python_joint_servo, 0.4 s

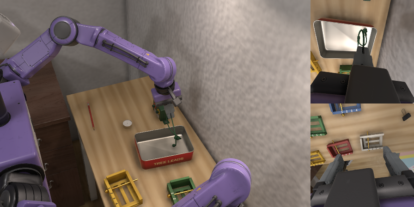R joints 143 70 55 82 53 137 137, 476 -489 270, 0 0 -100, 0 -100 0, 94. L joints 129 3 45 71 -22 -75 147, 598 24 165, 18 -3 -98, 97 -16 18, 3. Torso joints 648. Camera 162 -819 1069, 30 68 -67, 92 -39 2
right.servo_j([2.494, 1.213, 0.955, 1.425, 0.918, 2.393, 2.391])
right.gripper.move(0.094)
left.servo_j([2.244, 0.055, 0.787, 1.242, -0.388, -1.317, 2.569])
left.gripper.move(0.003)
torso.move(0.648)

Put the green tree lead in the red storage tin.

right.servo_j([2.496, 1.212, 0.954, 1.423, 0.918, 2.395, 2.388])
left.servo_j([2.203, 0.060, 0.758, 1.391, -0.415, -1.229, 2.610])
left.gripper.move(0.000)
torso.move(0.647)
